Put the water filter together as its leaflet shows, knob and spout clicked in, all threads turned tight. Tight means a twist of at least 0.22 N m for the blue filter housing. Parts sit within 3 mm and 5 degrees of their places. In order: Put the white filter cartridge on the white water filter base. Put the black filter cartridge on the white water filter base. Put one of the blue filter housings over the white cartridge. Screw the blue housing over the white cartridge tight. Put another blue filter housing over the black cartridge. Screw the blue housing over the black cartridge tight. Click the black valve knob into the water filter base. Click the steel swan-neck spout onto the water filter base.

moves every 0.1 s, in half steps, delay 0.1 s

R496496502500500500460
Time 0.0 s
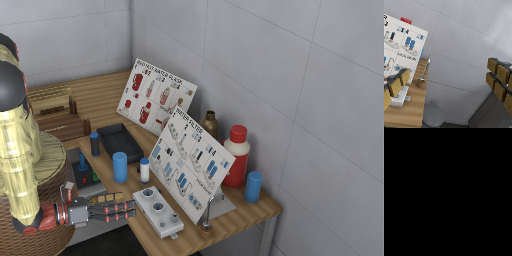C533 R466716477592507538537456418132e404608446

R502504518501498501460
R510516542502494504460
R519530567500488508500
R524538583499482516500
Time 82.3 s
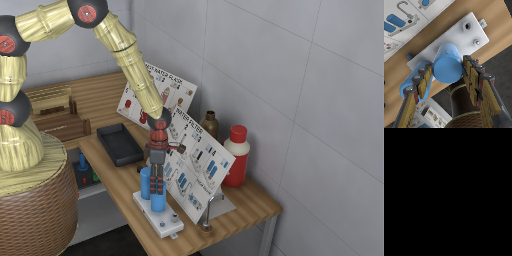C533 R484752540500600500493500400056e433592530

R497498500500546500500
R497498500500592500500
R497498500500614500500
R499498499500614500500
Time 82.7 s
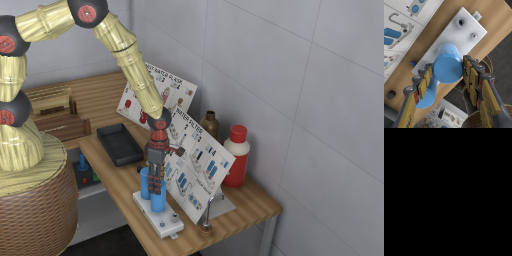C533 R484752540500600500463500407056e433592530

R499498499500614500500
R497498497500614500500
R497498497500614500500
R497498497500614500500
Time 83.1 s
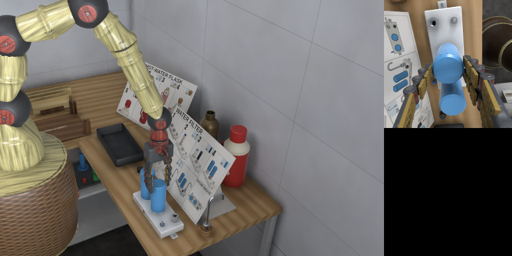C533 R484752540500600500407500464056e433592530

R494498497500614500500
R494498497500614500500
R494498497499614501500
R494498497499614501500
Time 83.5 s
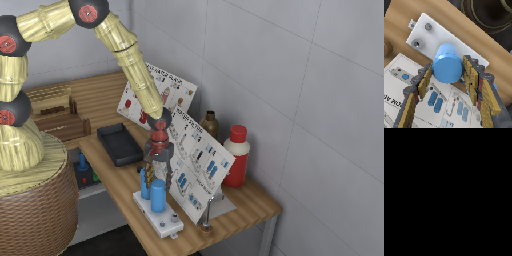C533 R484752540500600501410500544056e433592530

R491498497499614501500
R491498497499614501500
R491498497499614501500
R490498499499614501500
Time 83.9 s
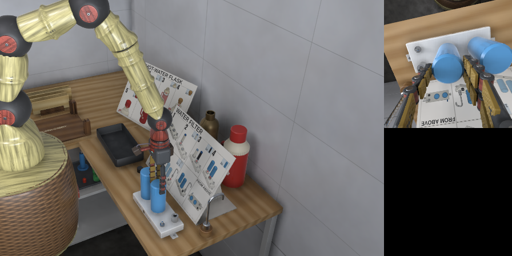C533 R485752540500600500472500596056e434592530

R492498500499614501500
R492498500499614501500
R492498500499614501500
R492498503499614501500
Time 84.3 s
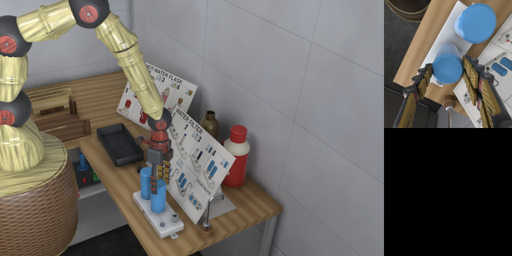C533 R485752540501600500551499586056e434592530

R492498503499614501500
R492498503500614500500
R493498505501614501500
R494498503501614501500
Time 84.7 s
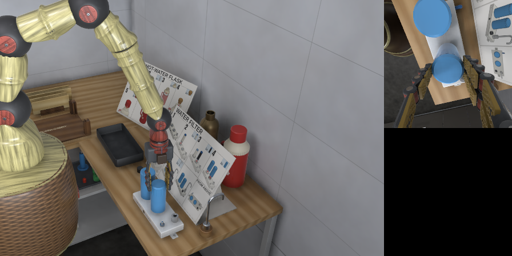C533 R484752539501600500598499521056e434592530

R494498503501614501500
R496498504500614500500
R496498504500614500500
R497498503500608500511
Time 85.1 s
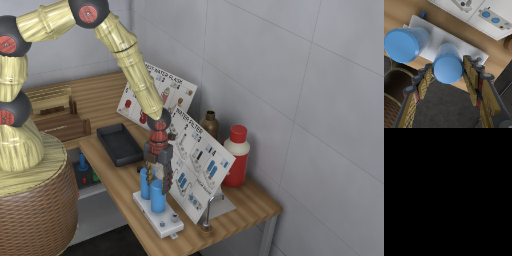C533 R484752540501600500582499442056e434592530

R497498503500568500500
R497498503500526500500
hold
hold
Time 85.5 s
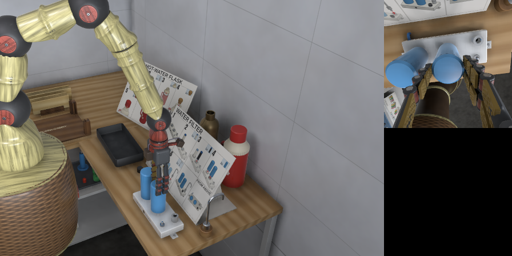C533 R484752540500600500543500410056e434592530

hold
hold
hold
R500496497500492500500
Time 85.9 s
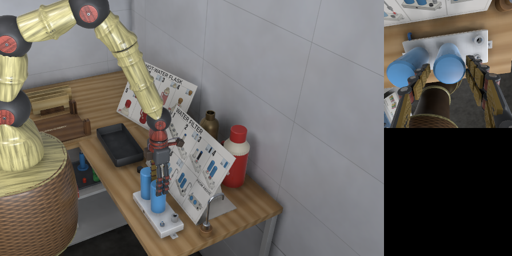C533 R484752540500600500543500410067e434592531

R499496499500454500500
R499496499501414501500
R499496499501392501500
R499498499500386500500
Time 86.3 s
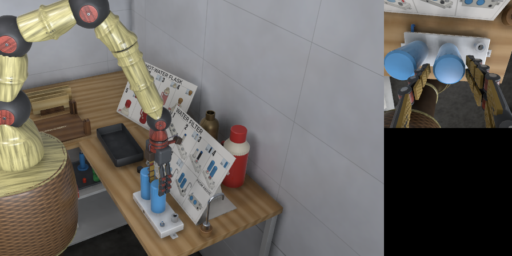C533 R484752540500600500569500427067e434592530

R497498500501386499500
R497498500500386500500
R499496499500386500500
R499496499500386500500
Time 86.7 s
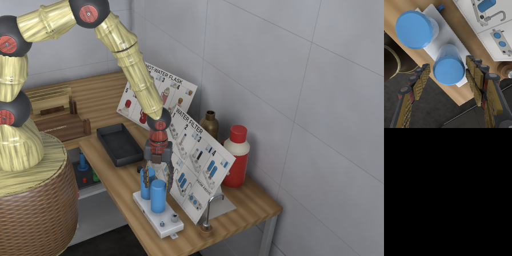C533 R484752540500600500600500501067e434592530

R497498497501386501500
R497498497501386501500
R499498499500386500500
R499496499500386500500
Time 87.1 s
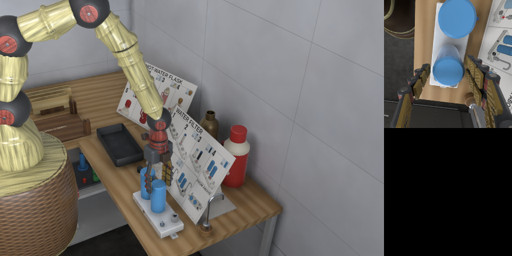C533 R484752540500600500567500574067e434592530

R497496500500386500500
R499498499500386500500
R499498499500386500500
R499498499500388500500
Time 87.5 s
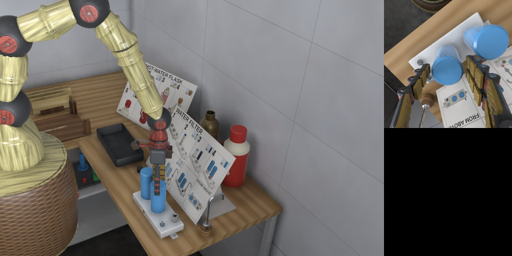C533 R484752540500600500491500600067e434592530

R499496499500388500500
R499496499500386500500
R499496499501386501500
R497498500501386501500
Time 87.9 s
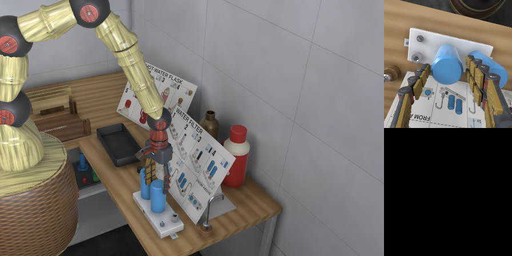C533 R484752540500600500421500562067e434592531

R499498499501386499500
R499498499501386499500
R499496499500386500500
R497496500500386500500
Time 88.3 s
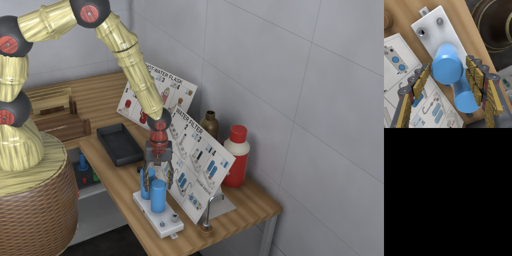C533 R484752540500600500401500484067e435592530

R497496500500386500500
R499498499500386500500
R499498499500386500500
R499498499501394499500
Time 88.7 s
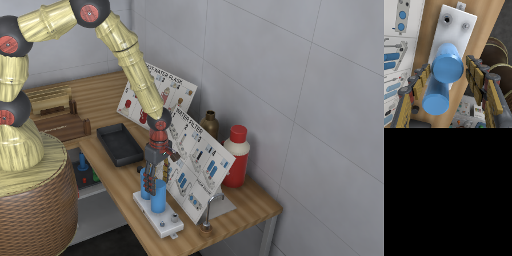C533 R484752540500600500445500417067e435592531

R499496499501432499500
hold
hold
R497498500500500500477
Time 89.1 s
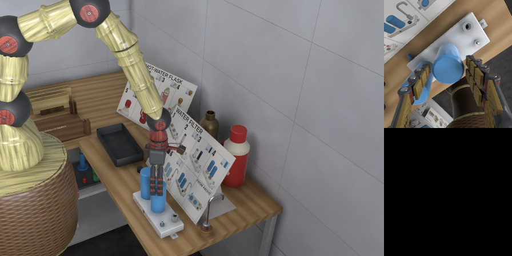C533 R484752540501600500493500400067e435591530

hold
hold
hold
hold
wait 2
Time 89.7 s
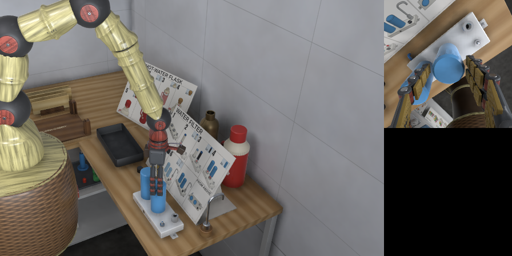C533 R484752540500600500493500400067e435591531

hold
hold
hold
hold
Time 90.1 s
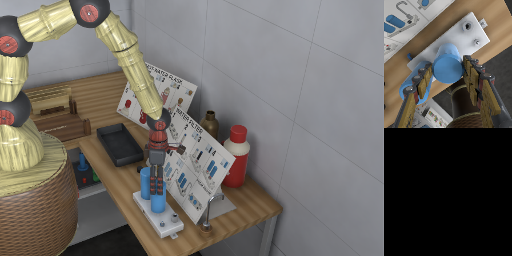C533 R484752540500600500492500400056e435591531

hold
hold
hold
R499498499500546500500
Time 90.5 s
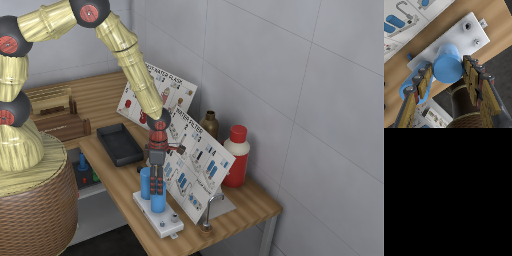C533 R484752540500600500492500400056e435591530

R499498499500592500500
R499498499500614500500
R499498499500614500500
R497498497500614500500
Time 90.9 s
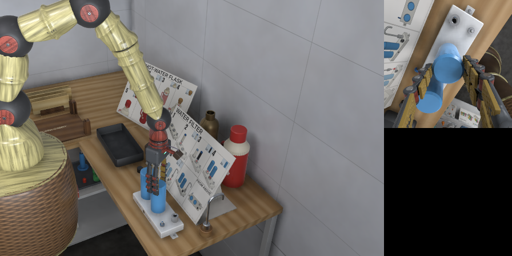C533 R484752540500600500444500417055e435592530

R497498497500614500500
R497498497500614500500
R496498496500614500500
R494498497500614500500
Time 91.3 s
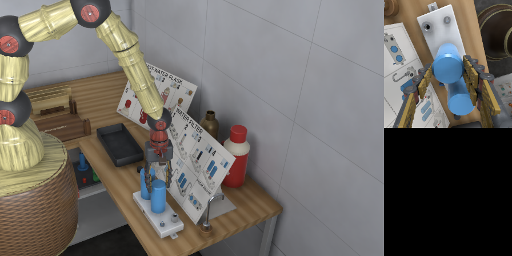C533 R484753540500600500401500485055e435592531

R494498497500614500500
R493498496500614500500
R493498496500614500500
R491498497500614500500
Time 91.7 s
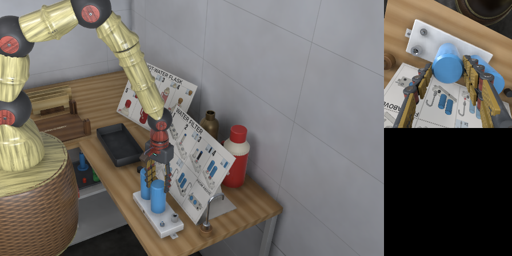C533 R485753540500600500422500562055e435592530

R491498497500614500500
R490498499500614500500
R492498500499614501500
R492498500499614501500
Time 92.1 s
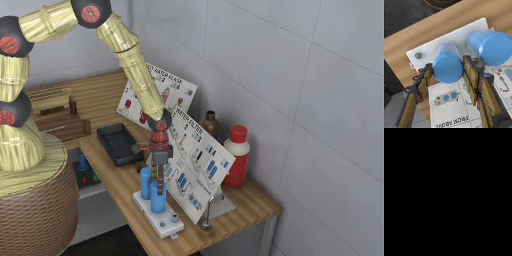C533 R485753540501600500492500600055e435592530

R492498500500614503500
R490498502500614503500
R492498503501614501500
R492498503500614500500
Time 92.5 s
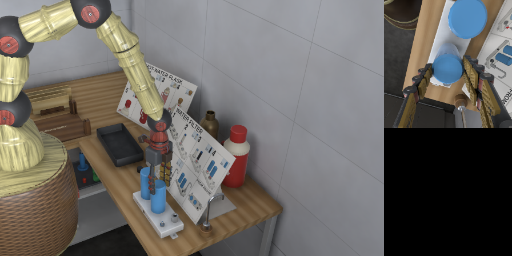C533 R485753540501600500568499573055e435592530

R493498505500614500500
R493498505501614501500
R494498503501612501500
R494498503501612501500
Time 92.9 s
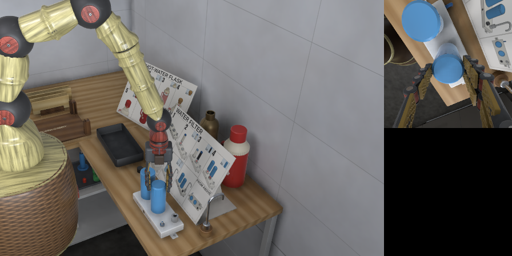C533 R484753539501600500600499500055e435592530

R496498504500614500500
R496498504500614500500
R497498503500606500512
R497498503500568500500
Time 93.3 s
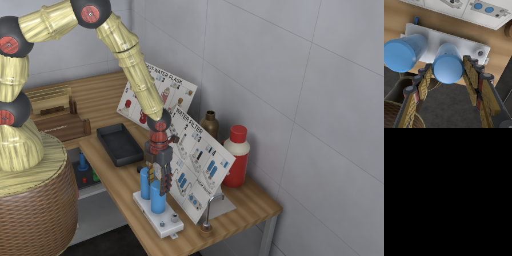C533 R484753540500600500568500427055e435592531

R499496501500528500500
hold
hold
R497498500
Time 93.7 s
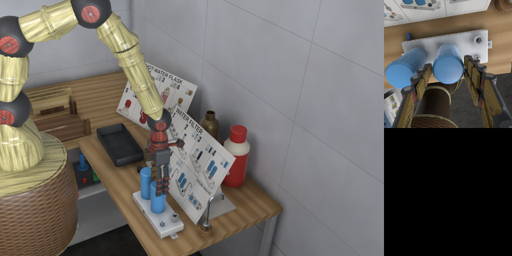C533 R484753540500600500543500410064e435592531

R497498500500492500500
R499496499500454500500
R499496499501412499500
R499496499503392500500
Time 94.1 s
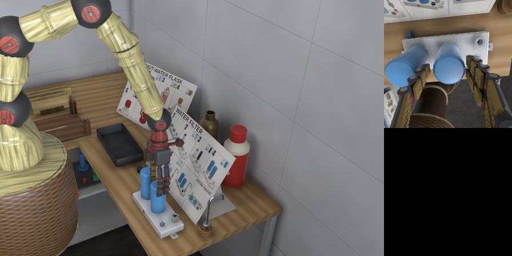C533 R484753540500600500554500416068e435592531

R497498497501388501500
R499496499500388500500
R497498500500388500500
R497498500500388500500
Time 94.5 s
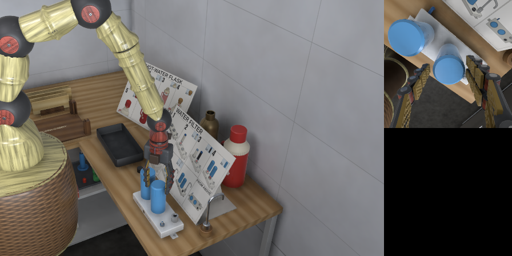C533 R484753540500600500598500479068e435592530

R499498499500388500500
R499496499500388500500
R499496499500388500500
R499496499500388500500
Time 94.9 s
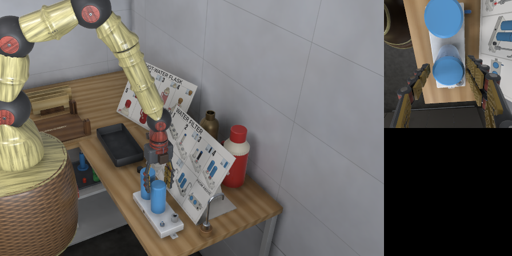C533 R484753540500600500582500557068e435592531

R499498499500394500500
R499498499500432500500
hold
hold
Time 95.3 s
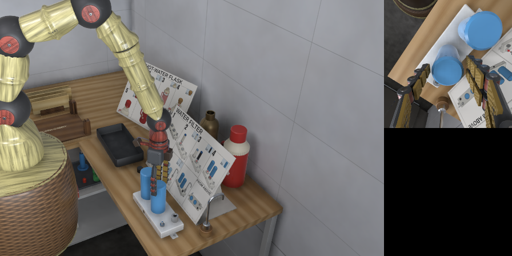C533 R484753540500600500530500596068e435592531

R497496497500500500476
hold
hold
hold
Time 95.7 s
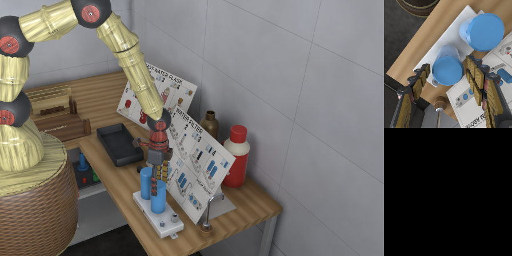C533 R484753540500600500525500597067e435592531

hold
hold
hold
hold
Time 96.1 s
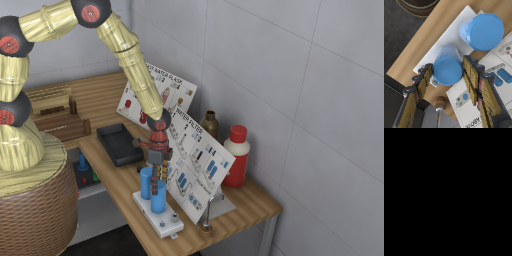C533 R484753540500600500525500597056e435592531

hold
hold
R499498499500544500500
R499498499500586500500
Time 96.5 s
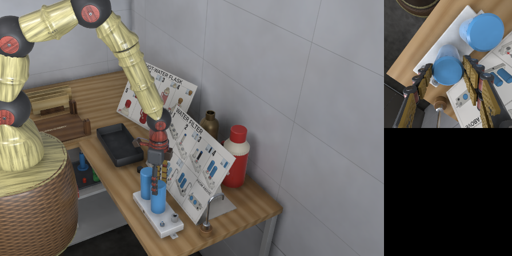C533 R484753540500600500525500597056e435592531

R499498499500606500500
R499498499500606500500
R497498497500606500500
R497498497500604500500
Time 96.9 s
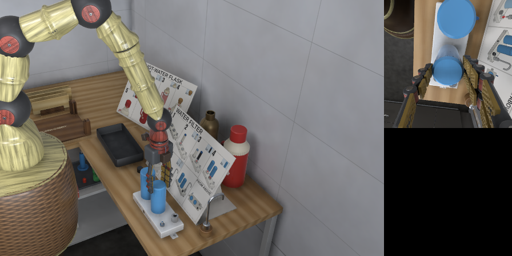C533 R484753540500600500581500559056e435592531

R497498497500592500500
R496498496500578500500
R494498497500562500500
R494498497500548500500
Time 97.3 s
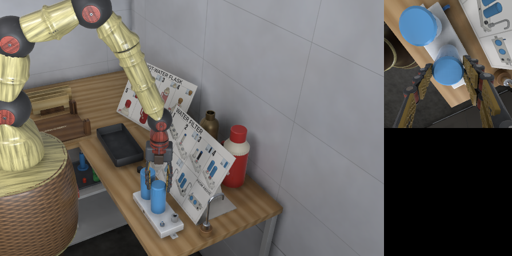C533 R484753540500600500600500497056e435592531

R494498497500536500500
R494498497500526500500
R493498496500514500500
hold
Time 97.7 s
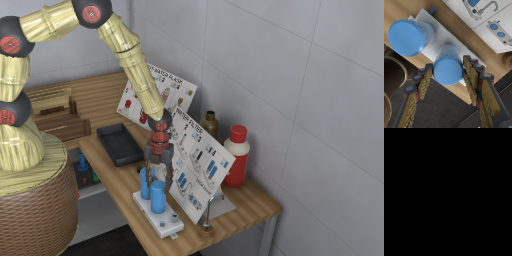C533 R484753540500600500596500472056e436592531

R499496499500500500500
hold
hold
hold
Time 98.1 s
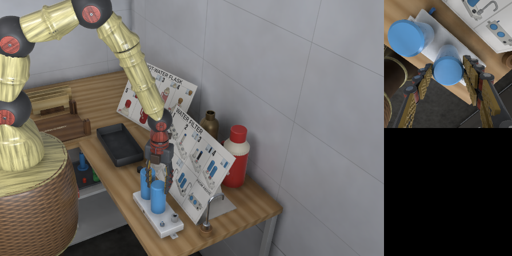C533 R484753540500600501596500472056e436592530

hold
R499496499500502500500
R499496499500504500500
hold
hold
R499496499500504500512
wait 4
